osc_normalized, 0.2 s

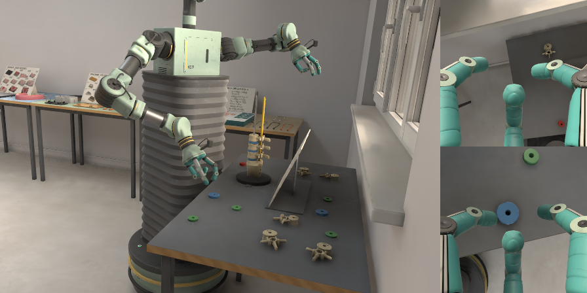R 489 -246 52, 63 11 -77, -9 -97 -21, 48, tips 0 -32 138, 37 22 146, 18 -11 95. L 447 409 437, 52 28 -81, 69 -70 20, 50, tips 0 34 139, 39 -23 147, 18 11 95. Base. Camera 1461 -1083 523, -71 66 -25, 67 74 5

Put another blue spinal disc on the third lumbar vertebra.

[0.006, 0.008, -0.029, 0.000, 0.000, 0.000, 0.32, 0.000, 0.000, 0.000, 0.000, 0.000, 0.000, 0.000, 0.000, 0.000, 0.000, 0.000, 0.000, 0.000, 0.000, 0.000, 0.29, 0.000, 0.000, 0.000, 0.000, 0.000, 0.000, 0.000, 0.000, 0.000, 0.000, 0.000, 0.000]
